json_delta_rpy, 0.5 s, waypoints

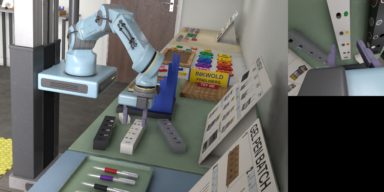R 483 -556 65, 0 0 -100, -100 -1 0, 48. Base. Camera 667 -1573 494, -17 93 -31, 97 21 9

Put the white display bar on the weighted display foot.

{"arm": {"position": {"x": 1.8, "y": -0.2, "z": -36.1}, "rotation": {"roll": -0.2, "pitch": -0.1, "yaw": -0.1}}, "base": {"forward": 0.0, "left": -0.2, "turn_left": 0.0}}
